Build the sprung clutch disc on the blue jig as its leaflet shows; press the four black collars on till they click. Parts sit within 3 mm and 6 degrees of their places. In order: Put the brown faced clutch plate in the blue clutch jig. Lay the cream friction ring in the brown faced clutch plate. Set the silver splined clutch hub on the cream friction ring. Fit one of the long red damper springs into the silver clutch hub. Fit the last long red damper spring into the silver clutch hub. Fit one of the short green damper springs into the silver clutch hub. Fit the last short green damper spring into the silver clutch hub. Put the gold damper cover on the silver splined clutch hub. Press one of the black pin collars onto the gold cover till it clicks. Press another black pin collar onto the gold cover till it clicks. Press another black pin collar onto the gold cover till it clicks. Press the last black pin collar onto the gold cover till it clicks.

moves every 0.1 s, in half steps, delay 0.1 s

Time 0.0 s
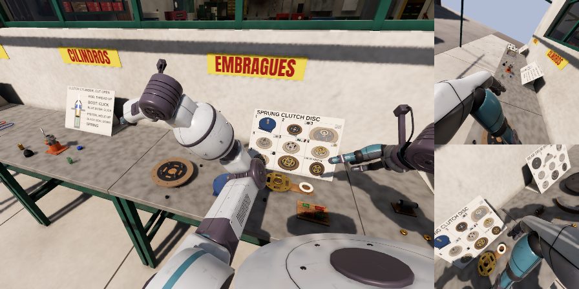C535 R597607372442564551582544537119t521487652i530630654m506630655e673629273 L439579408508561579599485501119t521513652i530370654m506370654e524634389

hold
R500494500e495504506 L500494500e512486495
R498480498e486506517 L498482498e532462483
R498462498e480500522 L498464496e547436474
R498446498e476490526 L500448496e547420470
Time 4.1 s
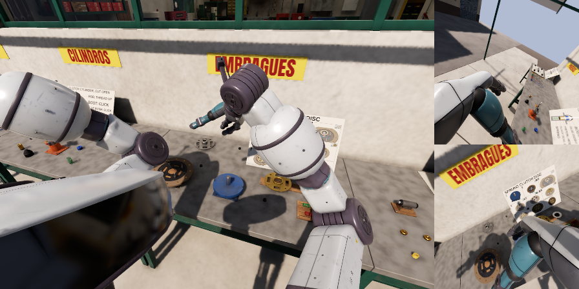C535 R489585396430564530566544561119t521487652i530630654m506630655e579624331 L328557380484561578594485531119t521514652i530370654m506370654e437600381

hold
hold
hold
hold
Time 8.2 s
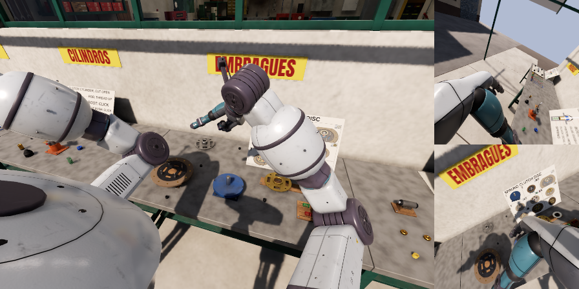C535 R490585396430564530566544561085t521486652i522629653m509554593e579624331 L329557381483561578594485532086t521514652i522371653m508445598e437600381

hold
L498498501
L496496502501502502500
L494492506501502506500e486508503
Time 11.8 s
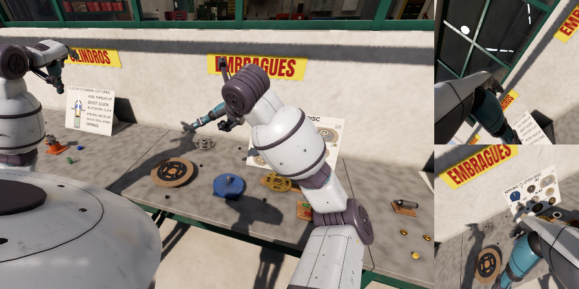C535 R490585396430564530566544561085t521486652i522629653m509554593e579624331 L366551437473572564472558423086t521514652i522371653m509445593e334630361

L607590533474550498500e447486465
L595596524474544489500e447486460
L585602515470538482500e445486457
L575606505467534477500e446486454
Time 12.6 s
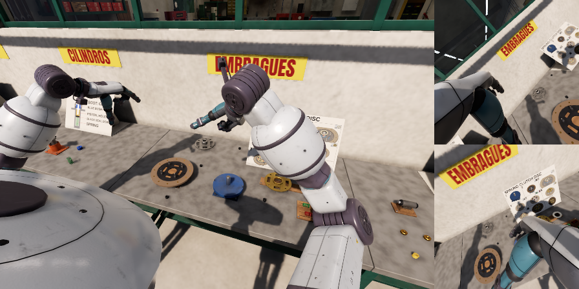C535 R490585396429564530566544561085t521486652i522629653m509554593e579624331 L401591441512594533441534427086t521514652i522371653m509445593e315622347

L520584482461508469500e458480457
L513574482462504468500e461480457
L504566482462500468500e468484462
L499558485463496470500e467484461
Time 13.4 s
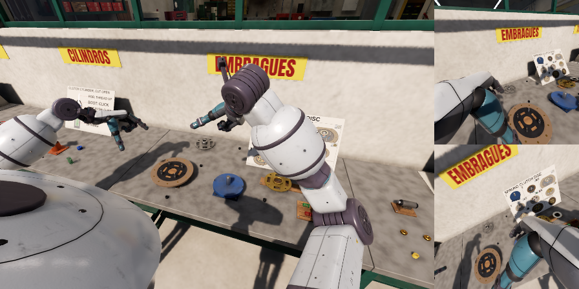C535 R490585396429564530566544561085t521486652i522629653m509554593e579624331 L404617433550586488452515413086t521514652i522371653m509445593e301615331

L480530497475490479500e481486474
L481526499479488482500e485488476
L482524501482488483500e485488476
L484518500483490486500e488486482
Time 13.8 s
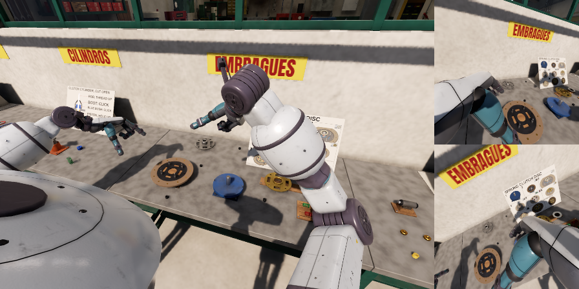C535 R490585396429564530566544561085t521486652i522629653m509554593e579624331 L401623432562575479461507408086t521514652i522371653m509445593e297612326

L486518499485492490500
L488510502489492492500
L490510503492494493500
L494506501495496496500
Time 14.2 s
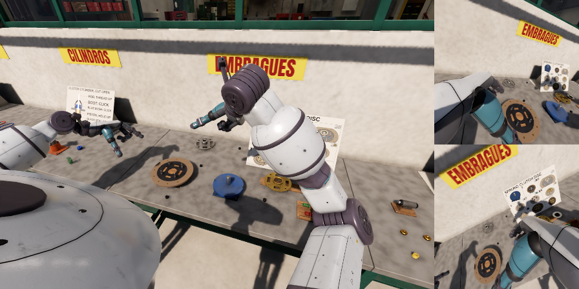C535 R490585396429564530566544561085t521486652i522629653m509554593e579624331 L399625432569569476467501406086t521514652i522371653m509445593e295610323

L497504499
hold
hold
hold
R497514506502498499500t500502501i500491502e516496487 L501512506t500498500i499509502
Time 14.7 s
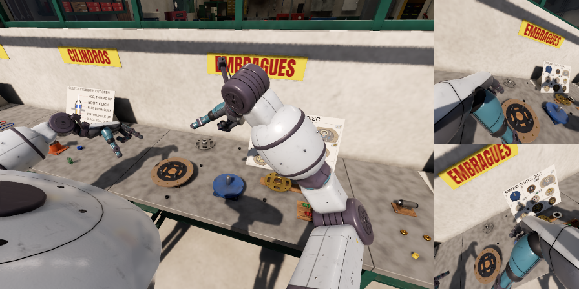C535 R490585396430564530566544561085t521486652i522629653m509554593e579624331 L398626432570567476468500405086t521514652i522371653m509445593e295610322

R491530514505494497500t500505501i500488502e535490472 L504528516t500495501i499512502
R487556523511488494500t500508501i500486501e551490456 L509554529499500498500t500492501i500514501
R485578531514484492500t500510501i500488500e542516455 L514572538t500491501i500512500
R481594537517482493500t500512501i500489500e524548460 L517586543t500489500i500511500
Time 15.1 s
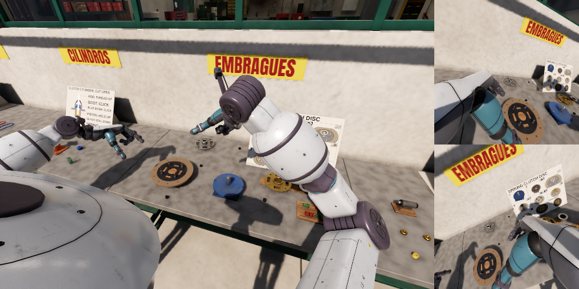C535 R488593399430565529564539566073t521491653i522615654m509554593e584622327 L399633436570567476468500405072t522507653i521384654m509445593e297612324

R476600540517480493500i500495500e509566466 L517588543t500489500i500505500
R474604541519480492500i500496500e499576469 L517586536t500489500i500504500
R475602538519480492500t500502498e488584470 L516576530t500496500i501505500
R475604538519480492500t500505499 L517570516t500488501i501515500m500501497
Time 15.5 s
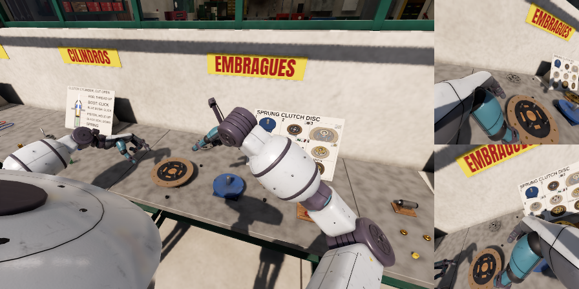C535 R483612407430566527556527578058t522502654i522608654m509554593e587633320 L403650444571566475467500405055t522494653i521392654m509445593e302621331

R475604538519480492500t500500499i500499500 L519560506t500498500i500501500m500501500
R476602540519480492500t500506500i500491500m500500498 L516548500t500498500
R475602538520480494500t500501500i500499500m499500500e494554467 L512536498i499492500e503506501
R476596536518482495500t500505500 L508520498
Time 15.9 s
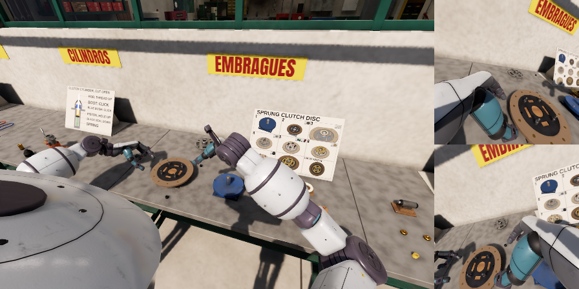C535 R478632414430567525545515588052t522506653i522602654m509554592e585647314 L406662445571567476468500405049t522490653i522396654m509446593e305627333

R479592532517484493500m500500501
R478584528513486495500
R478580526512488496500
R479572520508492498500e485532490
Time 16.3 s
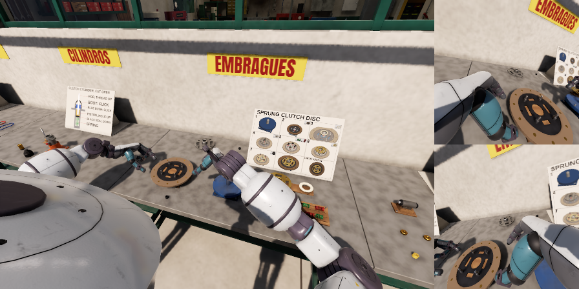C535 R474650421430567523535504594050t522510653i522605654m508554593e582655310 L407663445571567476468500405050t522491653i521394655m509446593e305627333

R481564515506496499500e486526491
R482548509
R485538506
R492522502500500500500
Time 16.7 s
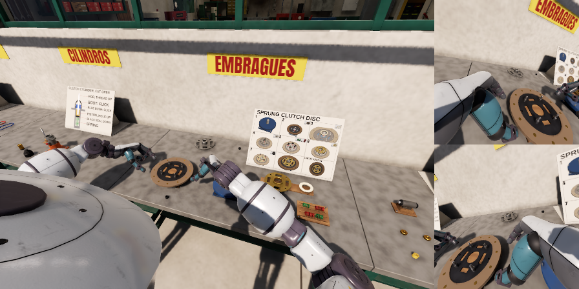C535 R470661424429567524532500595050t522510653i522605654m509554593e579661308 L407663445571567476468500405050t522491653i521394655m509446593e305627333

hold
R500500500
hold
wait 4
R496514502t500499500i500502500 L504514500t499502500i500498500
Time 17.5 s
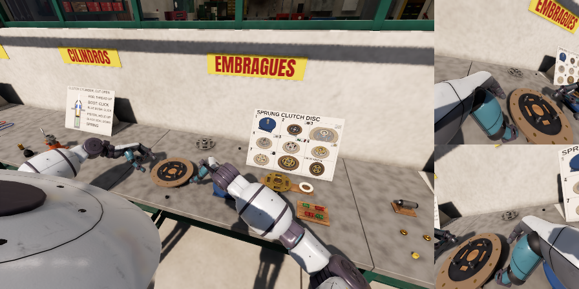C535 R469663424430567524532500595050t522510653i522605654m509554593e578663308 L407663445571567476468500405050t522491653i521394655m509446593e305627333

R490528503t500497500i500504500 L507528501i500497500
R484538504 L512540501t500502500
R483536507501500502500 L513538502
R479530507 L517532498
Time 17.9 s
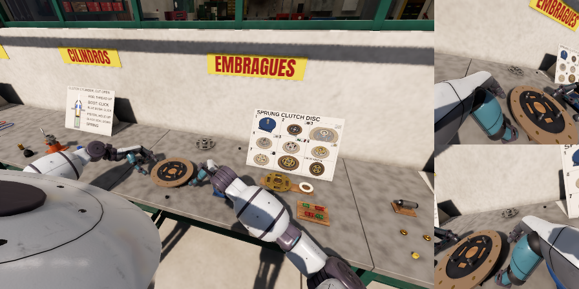C535 R467669424429567524532500595054t522508653i522609654m509554593e576665307 L408669445571567476468500405053t521492653i521391655m509446593e306629333

R477520508 L520520496t500501500
R476510506 L521510493
R479504507500500500500e487500514 L521504493
R479502507 L520502491
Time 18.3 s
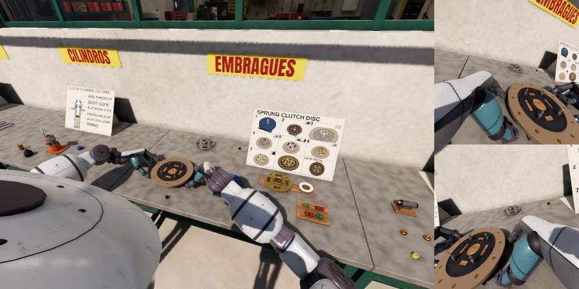C535 R463672426429566524532500595054t522507653i522609654m509554593e572668308 L412673444571567476468500405054t521493653i521391655m509446593e308631334

R482500505 L519500492
R488500504 L512500496
R496498502
hold
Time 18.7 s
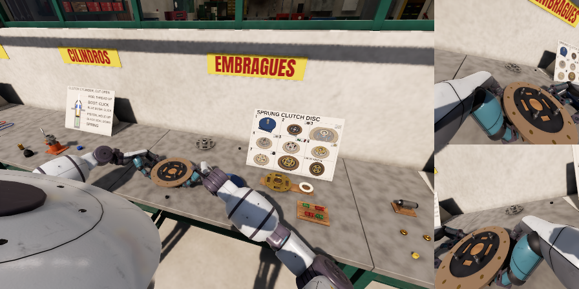C535 R460672427429566524532500595054t522507653i522609654m509554593e570668310 L415673443570567476468500405054t521493653i521391655m509446593e308632334

L500498500
hold
Ri499500500
R500498500 L500498500
R500492500 L500492500
R500482500i500499501 L500482500i501499500
R500468500 L500468500
R499456498i501499501 L502454499
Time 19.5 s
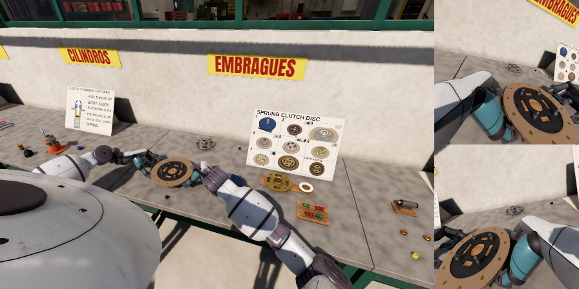C535 R460671427429566524532500595055t520506653i520610654m509554593e570668311 L415672443571567476468500405055t520494653i521391654m509446593e308631334

R499446498t502501501 L501446497e496478505
R503444496t501504501m500500499 L504444495t502499500i501501501e494472506
R515444494i501498500m500500497e519470510 L517446493
R532452487m500499496e531468499 L535452488
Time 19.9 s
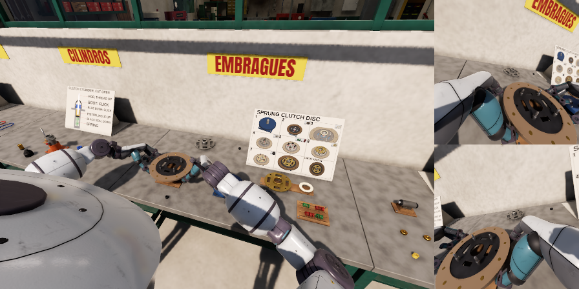C535 R460662427429566524532500595055t520506653i520610655m509554593e571664314 L415662443571567476468500405055t520493653i521390654m509446593e307627335

R551464481m500500496 L553466480i501500500
R565478477t502503500m500500496 L566478476t502496500i501503500m500500498
R573488475 L574490474t501496500m500500496
R574494474e558480451 L577494474
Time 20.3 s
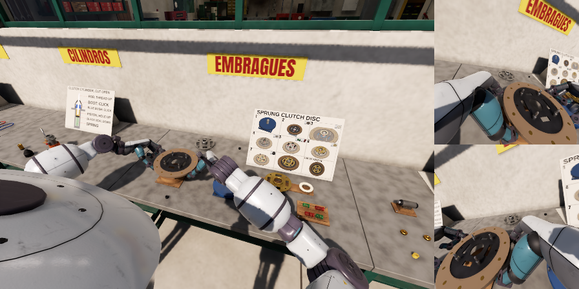C535 R469655424429566524532500595053t519508654i521610655m509554588e578660311 L424655440570567476468500405055t520493653i521390655m509446593e308625337

R574498474e558478448 L576498473i500503500m500500496
R574498474e555476446 L576496473t502498500m500500497
R576498473e551476443 L578496472t502499500
R576496473e551476443 L578496472t502500500i501502500
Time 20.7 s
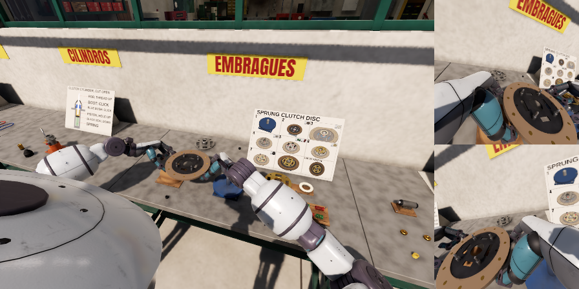C535 R484654419429566524532500595053t519509653i521610655m509554587e589656300 L439654435570567476468500405053t519492653i521391655m509446588e312627341

R576498473e550474441 L578498472i501501500m500500501
R576498473 L576498473m500500502
R576496473 L576496473
R576498473 L578498472m500500502
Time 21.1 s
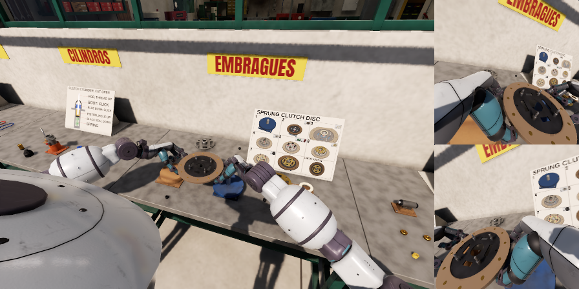C535 R499654414429566524532500595053t519509653i521610655m509554587e599651289 L454654430570567476468500405053t519492653i521391654m509446588e317629347

R576496473 L578496472t502500500e538512532
R576496473 L576498473m500500502
R574498474e538460441 L576496473
R573500475 L574498474
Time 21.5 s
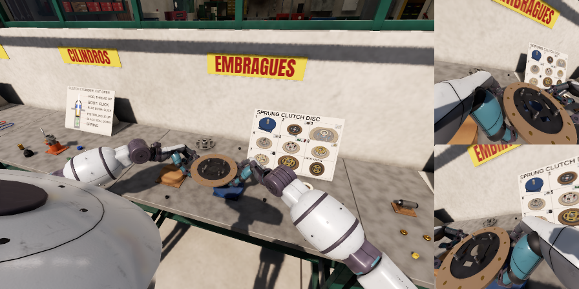C535 R514653408429566524532500595053t519509653i521610655m509554587e607645276 L469654425570567476468500405054t519493653i521391654m509446590e325632353

R564506479 L563508477
R548518483 L549520481
R527526490 L528528489
R509530495 L512530496
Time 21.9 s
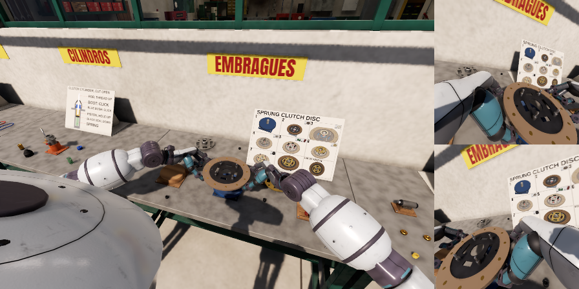C535 R527655404429566524532500595053t519509653i521610655m509554587e613639266 L482656420570567476468500405054t520493653i521391654m509446591e333636357

R500530500 L502530499
R497526499 L499526498
R499516498 L501514497
R499506498
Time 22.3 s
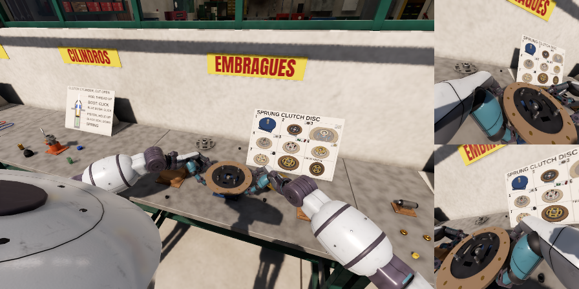C535 R528661404429566524532500595053t519509653i521610655m509554587e613641264 L484662420570567476468500405054t520493653i521391654m509446591e334640357

Le499492503
hold
hold
hold
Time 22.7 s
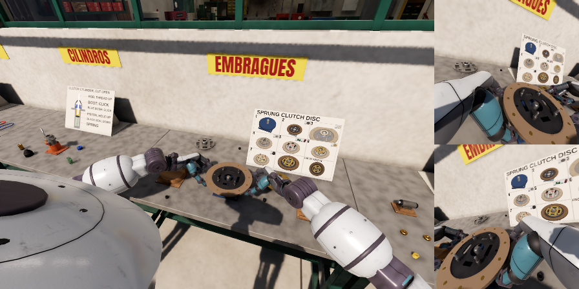C535 R529662404429566524532500595053t519509653i521610655m509554587e613641264 L484662420570567476468500405054t520493653i521391654m509446591e334639357

L500498500
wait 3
R497508499 L499508498
R497518499 L499518498497500499500
R497524499498500501500 L499526498
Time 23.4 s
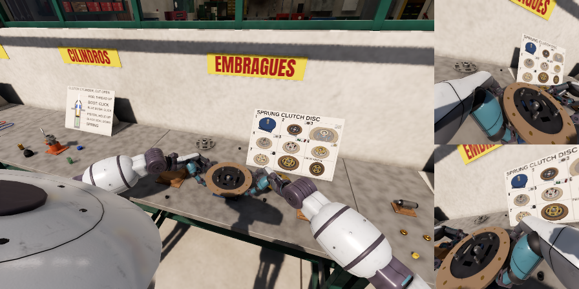C535 R528663404429566524532500595053t519509653i521610655m509554587e612641264 L484663420570567476468500405054t520493653i521391654m509446591e334639357

R498524501 L500524500
R497520499 L500520500
R497516499 L500516500
R497512499 L499512498
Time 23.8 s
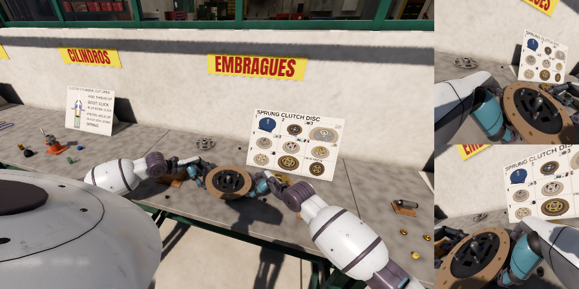C535 R528668404429566523532501595053t519509653i521610655m509554587e612643263 L484668420571566475468498405054t520493653i521391654m509446591e334641356

R498514501 L499512498
R498514501 L500512500
R498512501 L502512499
R497512499 L502512499
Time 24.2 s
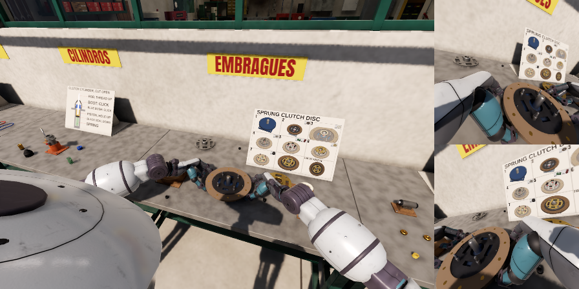C535 R528670404429566523532501595053t519509653i521610655m509554587e611644263 L484671420571566475468499405054t520493653i521391654m509446591e334643355

R497510499 L499510498
R497506499 L499506498
Rm500500499
hold
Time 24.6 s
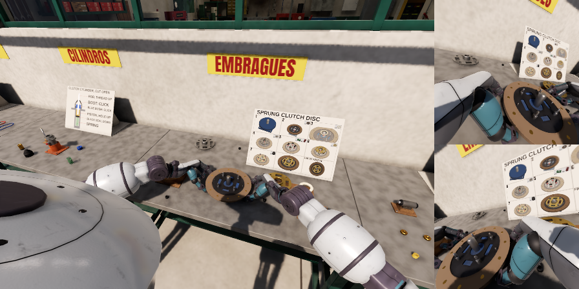C535 R528672404429566524532501595051t520510654i521609655m509554586e611645263 L484673420571566475468499405054t521493653i521392655m509446591e334644355

Rt501500500
Rm500500501
R500500500t501499500i501500500
Ri500501500m500500502
Rt501498500m500500502
Rm500500503 L500500500
hold
Rt501502500i501498500m500500501
Rm500500498
R502500499m500500497 L498500501
R512500496i500499500 L488500504
R521498493t501500500e511480487 L477500508
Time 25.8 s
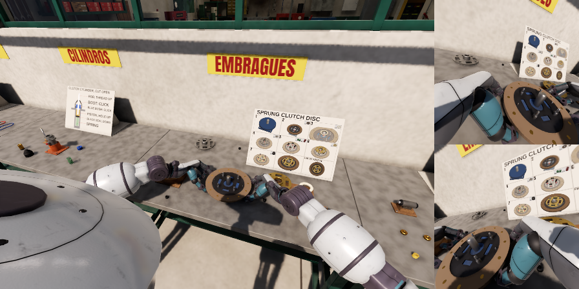C535 R528672404429566523532501595051t521510653i522608655m509554588e611645263 L484673420571566475468499405053t521493653i521392655m509446591e334644355

R528498489t500499500 L471500509t500501500i500499500m500499502
R527500490t500497500i500502500m500500506 L473500510
R517502493 L485500506
hold
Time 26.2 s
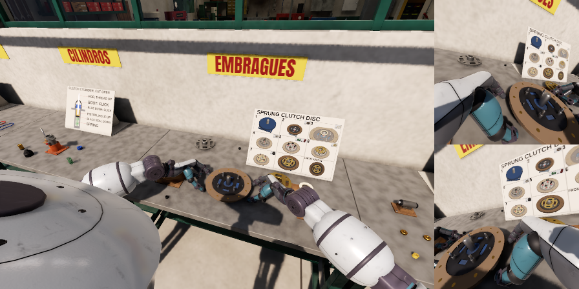C535 R533672402429566524532501595051t522509653i522608655m509554588e613641260 L479673421571566475468499405054t521493653i521391655m509445592e331642353

hold
Rt500499500
R502496499t500502500i500499500 L498496501
R505482497t500504500i500496500 L494482501
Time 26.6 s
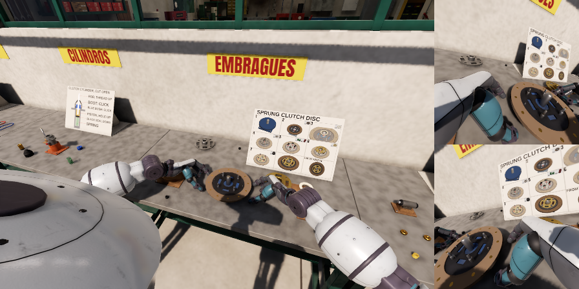C535 R534672402429566524532501595054t521507653i522609655m509554593e613641259 L478673422571566475468499405055t521493653i521391655m509445593e331642353

R512464496i500492495 L486462503
R525444496499500498500t500504499i500491492 L473438501501498502500
R543436495498502496500t500504496i500497496 L458428493501496502500
R567444498497504490500t500504494i500499496 L436432478501488502500
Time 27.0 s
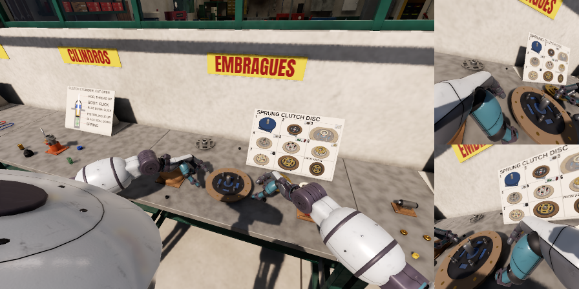C535 R537664401429566524532501595044t522512653i522600649m509554593e615638258 L474664422570567476469499405055t521493653i521391655m509445593e328639353

R586466499495506487500t500503497i500499500 L419448464500482504500e425454450
R599482503494508485500t500501503i500496499m500500498 L409458454500478504500e418450437
R602492504491508484500t500499501i500500499m500500501 L407462450500478504500e419448430
R605498505491508484500t500500497i500501499m500500501 L412470450500478504500e424452427
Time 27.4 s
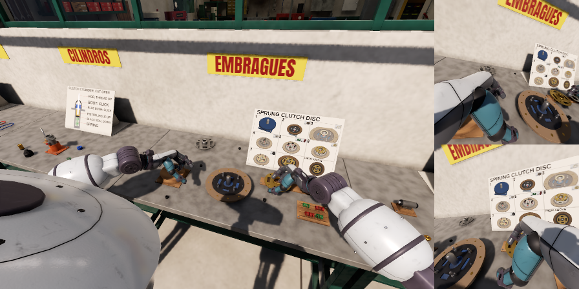C535 R555658401436573524537501593041t522515651i522598648m509554592e618630255 L458654415571569486482499402055t521493653i521391655m509445593e315630344

R604496508493508483500 L423474458502480504500e437452434
R606498507493510483500 L443482470502486504500
R603496506492510481500t500501498 L464490479499492503500
R603500506492510481500
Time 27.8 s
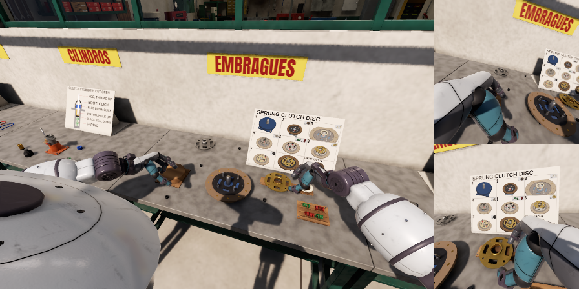C535 R577658403446581524543501590041t522516647i522600647m509554593e619625253 L444649408571570496494500400055t521493653i521391655m509445593e302621330

R592506507493508483500 L496500497
R577522508495506487500e502492504 L501500502500500500500
R551534506497504490500
R525538505499504494500
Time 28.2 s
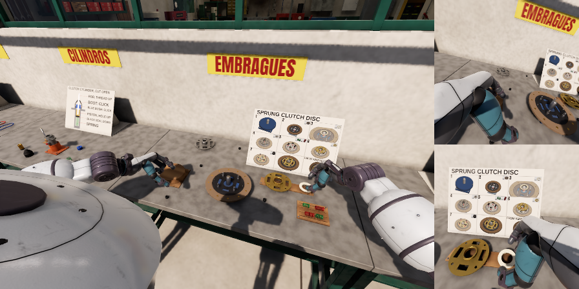C535 R595661404456587523547501588040t522517646i522600647m509554593e620623253 L443649407571571496496499400055t521493653i521391655m509445593e300619329

R504532503
R496520502
hold
hold
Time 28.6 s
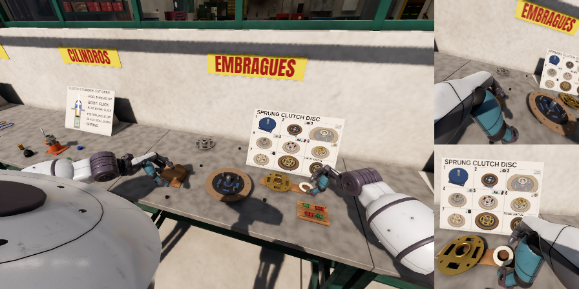C535 R596666405458588523548500588040t522517646i522600647m509554593e619624254 L443649407571571496496499400055t521493653i521391655m509445593e300619329

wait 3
R497508506
R493518513
R492524515
R494524514
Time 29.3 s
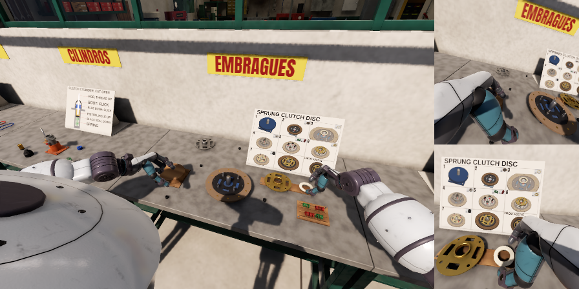C535 R595667406458588523548500588040t522517646i522600647m509554593e619625255 L443649407571571496496499400055t521493653i521391655m509445593e300619329

R494520510
R494516506
R498508501
R500504500
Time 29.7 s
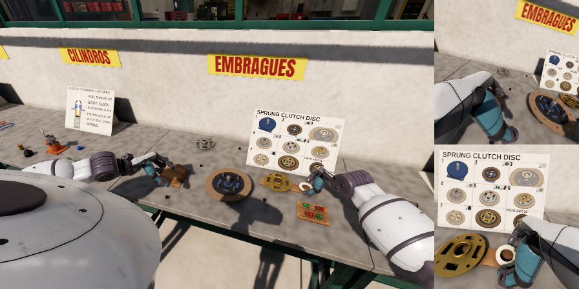C535 R594672408458588523548500588040t522517646i522600647m509554593e618628257 L443649407571571496496499400055t521493653i521391655m509445593e300619329

hold
hold
Rt501503494i501497494
Rt502507489i503493489
Rt502509488i503491489
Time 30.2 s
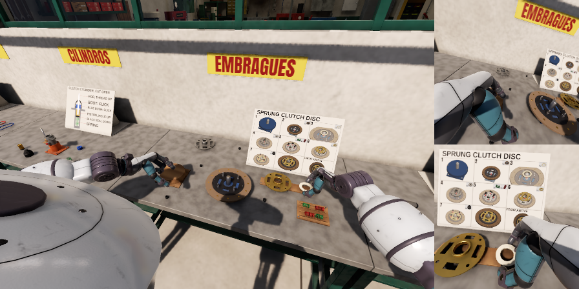C535 R594672408458588523548500588039t522517645i522599646m509554593e618628257 L443649407571571496496499400055t521493653i521391655m509445593e300619329

Rt501510493i502490494
Rt500500501i500499501m500500499
Rt499501502i500496501m500500496
hold
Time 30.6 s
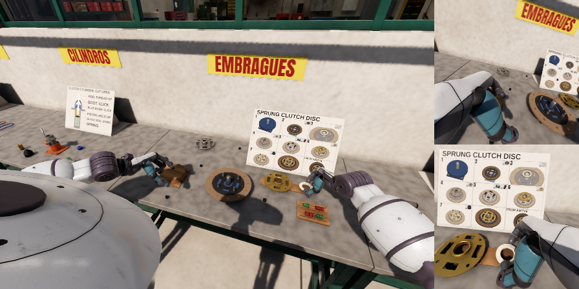C535 R594672408458588523548500588030t524524636i524594638m509554593e618628257 L443649407571571496496499400055t521493653i521391655m509445593e300619329

Rt500503500i500497499m500500496
Rt500504499m500500496
Rm500500496
Rm500500496
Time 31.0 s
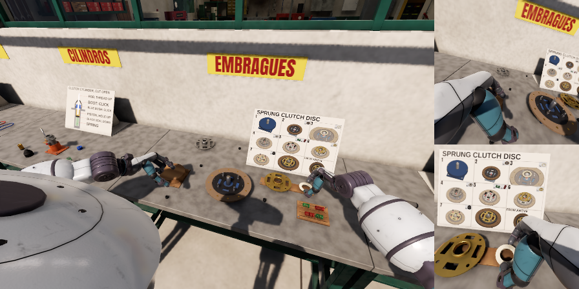C535 R594672408458588523548500588031t524522637i524593638m509554588e618628257 L443649407571571496496499400055t521493653i521391655m509445593e300619329

R500498500t500503499m500500496
R500490500m500500496
R500478500
R498456501m500501498
